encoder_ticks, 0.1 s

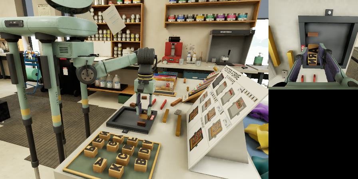R joints -42 104 78 118 72 93 12, 617 -139 51, 0 0 -100, -100 -1 0, 33. Torso joints 619. Base. Camera 787 -818 365, -29 91 -29, 95 31 2
1574,3232,2941,3386,2870,3111,2182,33,619,0,0,2048

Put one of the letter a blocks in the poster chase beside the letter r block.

1574,3223,2955,3394,2885,3101,2178,28,619,0,0,2048
